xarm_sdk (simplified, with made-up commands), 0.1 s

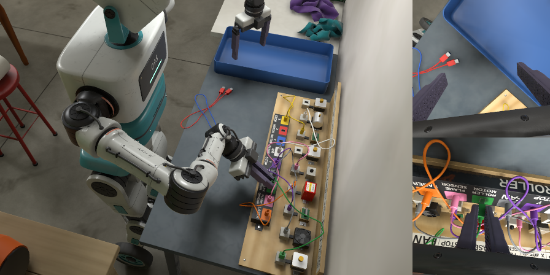R 537 -81 68, 71 -1 -71, 1 100 0, 12. L 359 419 178, 0 0 -100, 64 77 0, 128. Base. Camera 484 -726 1124, -15 58 -80, 97 26 1
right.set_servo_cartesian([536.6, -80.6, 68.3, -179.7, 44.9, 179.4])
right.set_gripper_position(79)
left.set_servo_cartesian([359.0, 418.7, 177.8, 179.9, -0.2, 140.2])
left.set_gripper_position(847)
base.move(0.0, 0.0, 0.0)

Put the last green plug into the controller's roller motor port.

right.set_servo_cartesian([535.7, -81.0, 60.8, -179.7, 44.9, 179.4])
right.set_gripper_position(0)
left.set_gripper_position(850)
base.move(-0.1, 0.0, 0.0)
